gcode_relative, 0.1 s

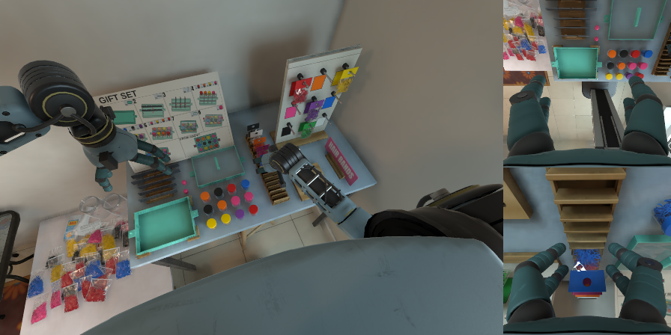R 478 -210 60, 50 0 -87, 0 100 0, 58, tips 19 -37 131, 19 37 131, -19 37 131, -19 -37 131. L 414 156 312, 0 0 -100, 0 -100 0, 112, tips 19 66 131, 19 -66 131, -19 -66 131, -19 66 131. Base. Camera 116 -21 722, 47 -16 -87, -32 -95 0

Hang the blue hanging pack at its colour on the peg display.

T1 G91 G1 X0.0 Y0.0 Z0.0 A0.0 B0.0 C0.0 S49.8
T1 M100 (thumb) 0.0 2.2 0.0
T1 M100 (index) 0.0 -1.8 0.0
T1 M100 (middle) 0.0 -1.8 0.0
T1 M100 (ring) 0.0 1.8 0.0
